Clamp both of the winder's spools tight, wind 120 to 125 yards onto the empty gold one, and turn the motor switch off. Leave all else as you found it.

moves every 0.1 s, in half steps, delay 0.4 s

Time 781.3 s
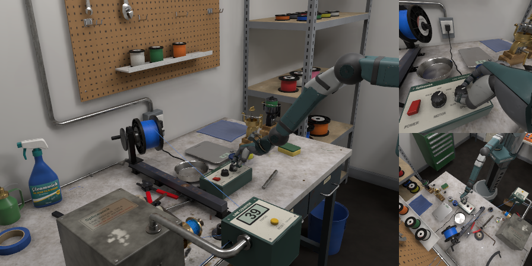C521 R530665575439578482480507598013t517526624i517564625m507545563e615556523

hold
hold
hold
hold
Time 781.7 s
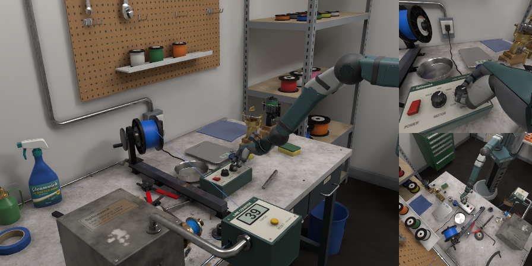C521 R530665575439578482480507598013t517526624i517564625m507545563e615556523

hold
hold
hold
hold
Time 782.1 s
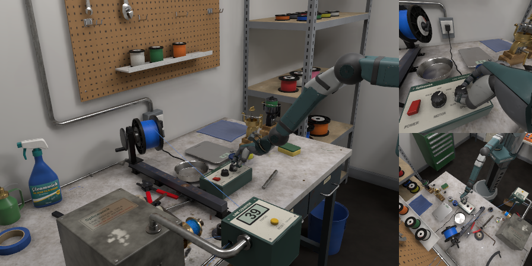C521 R530665575439578482480507598013t517526624i517564625m507545563e615556523

hold
hold
hold
hold
